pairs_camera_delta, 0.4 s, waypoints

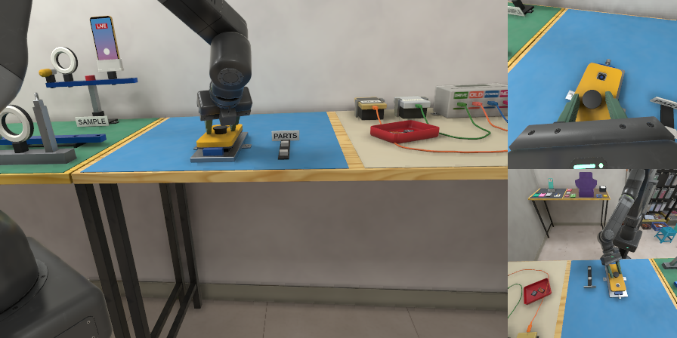R -80 -102 817, -17 42 89, 95 -16 25, 48. Camera 1100, -6 -94 -35

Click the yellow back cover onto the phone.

position x=-1 y=-9 z=-4 rotation rx=-1.4 ry=+0.2 rz=-0.5
